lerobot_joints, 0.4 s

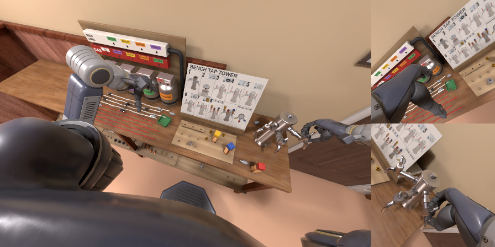R joints 78 84 -97 79 103 -48 -31, 520 -417 1001, 0 0 -100, 91 42 0, 21, tips 15 29 124, 24 66 125, 6 63 125, -10 40 64, -21 39 58. L joints 74 58 -50 130 60 -108 27, 382 294 1131, 0 0 -100, -100 0 0, 96, tips 15 12 123, 21 -106 124, 4 -106 125, -13 -107 122, -28 -104 102. Torso joints 660. Base. Camera 98 22 1507, 50 18 -85, 33 -94 0
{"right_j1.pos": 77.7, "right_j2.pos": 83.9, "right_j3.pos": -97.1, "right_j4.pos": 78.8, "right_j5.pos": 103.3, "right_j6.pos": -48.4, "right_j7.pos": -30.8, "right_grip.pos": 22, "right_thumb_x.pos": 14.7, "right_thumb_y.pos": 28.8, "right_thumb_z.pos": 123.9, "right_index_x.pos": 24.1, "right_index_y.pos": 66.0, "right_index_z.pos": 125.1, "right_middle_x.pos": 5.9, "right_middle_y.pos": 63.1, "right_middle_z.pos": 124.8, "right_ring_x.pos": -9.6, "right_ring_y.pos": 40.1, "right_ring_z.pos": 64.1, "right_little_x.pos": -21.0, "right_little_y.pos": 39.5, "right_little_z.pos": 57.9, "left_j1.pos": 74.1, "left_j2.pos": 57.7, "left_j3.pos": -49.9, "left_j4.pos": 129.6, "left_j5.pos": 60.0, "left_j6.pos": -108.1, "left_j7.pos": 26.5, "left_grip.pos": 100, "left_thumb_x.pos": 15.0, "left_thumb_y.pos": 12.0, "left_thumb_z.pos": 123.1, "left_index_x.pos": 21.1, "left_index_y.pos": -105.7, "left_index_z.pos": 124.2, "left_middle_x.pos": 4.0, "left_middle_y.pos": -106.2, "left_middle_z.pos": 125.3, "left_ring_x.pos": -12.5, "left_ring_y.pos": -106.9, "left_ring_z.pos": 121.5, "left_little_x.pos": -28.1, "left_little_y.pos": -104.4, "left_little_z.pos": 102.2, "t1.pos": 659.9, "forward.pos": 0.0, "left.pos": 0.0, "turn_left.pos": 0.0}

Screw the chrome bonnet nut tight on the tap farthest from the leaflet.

{"right_j1.pos": 78.1, "right_j2.pos": 89.2, "right_j3.pos": -103.0, "right_j4.pos": 84.9, "right_j5.pos": 94.4, "right_j6.pos": -40.3, "right_j7.pos": -6.6, "right_grip.pos": 4, "right_thumb_x.pos": 18.3, "right_thumb_y.pos": 61.4, "right_thumb_z.pos": 110.8, "right_index_x.pos": 21.6, "right_index_y.pos": 48.0, "right_index_z.pos": 119.1, "right_middle_x.pos": 5.0, "right_middle_y.pos": 48.1, "right_middle_z.pos": 118.6, "right_ring_x.pos": -9.5, "right_ring_y.pos": 40.0, "right_ring_z.pos": 59.6, "right_little_x.pos": -20.8, "right_little_y.pos": 39.5, "right_little_z.pos": 54.4, "left_j1.pos": 73.7, "left_j2.pos": 58.4, "left_j3.pos": -49.3, "left_j4.pos": 129.3, "left_j5.pos": 60.6, "left_j6.pos": -108.4, "left_j7.pos": 26.9, "left_grip.pos": 100, "left_thumb_x.pos": 15.0, "left_thumb_y.pos": 12.0, "left_thumb_z.pos": 123.1, "left_index_x.pos": 21.1, "left_index_y.pos": -105.7, "left_index_z.pos": 124.2, "left_middle_x.pos": 4.0, "left_middle_y.pos": -106.2, "left_middle_z.pos": 125.3, "left_ring_x.pos": -12.5, "left_ring_y.pos": -106.9, "left_ring_z.pos": 121.5, "left_little_x.pos": -28.1, "left_little_y.pos": -104.4, "left_little_z.pos": 102.2, "t1.pos": 656.7, "forward.pos": -0.1, "left.pos": 0.0, "turn_left.pos": 0.0}
